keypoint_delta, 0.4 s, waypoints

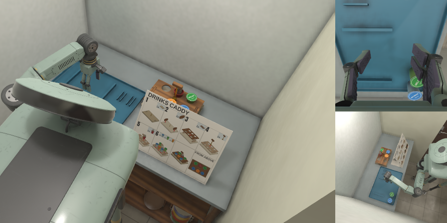R -241 1070 976, 1 100 1, -46 1 -89, 79. Base. Camera 1219, 10 79 61, 99 -13 0

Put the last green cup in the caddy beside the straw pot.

R341521481499501500499500500 B500500500
